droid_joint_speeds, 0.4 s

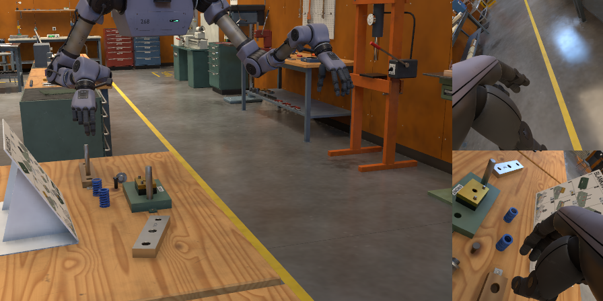R joints -31 23 133 -2 -69 39, 318 -362 190, 0 1 -100, 94 -35 0, 31, tips 15 24 124, 22 69 126, 5 70 126, -11 40 66, -27 38 59. L joints 26 26 93 25 -82 1, 593 425 293, 0 0 -100, -100 0 0, 96, tips 15 12 123, 26 -105 124, 5 -106 125, -16 -106 122, -40 -102 103. Torso joints 686. Base. Camera 2120 -827 571, -85 46 -25, 48 88 -1

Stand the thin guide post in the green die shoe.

[-0.25, -0.13, -0.07, -0.34, 0.15, 0.40, 0.68, 0.000, 0.000, 0.000, 0.000, 0.000, 0.000, 0.000, 0.000, 0.000, 0.000, 0.000, 0.000, 0.000, 0.000, 0.000, 0.00, 0.00, 0.00, 0.00, 0.00, 0.00, 0.00, 0.000, 0.000, 0.000, 0.000, 0.000, 0.000, 0.000, 0.000, 0.000, 0.000, 0.000, 0.000, 0.000, 0.000, 0.000, 0.000, 0.000, 0.000, 0.000]
